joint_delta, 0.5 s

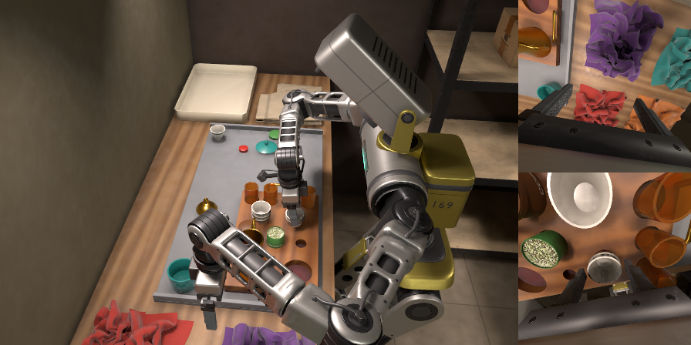R joints 67 37 -86 128 -103 93 90, 268 -95 81, -15 0 -99, 0 -100 0, 68. L joints 107 67 -96 103 -81 99 -144, 420 340 252, 0 0 -100, 0 100 0, 110. Torso joints 373. Base. Camera 274 881 1063, 8 -76 -65, -99 -10 0

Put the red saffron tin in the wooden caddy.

R546596559557580535461478 B500500500
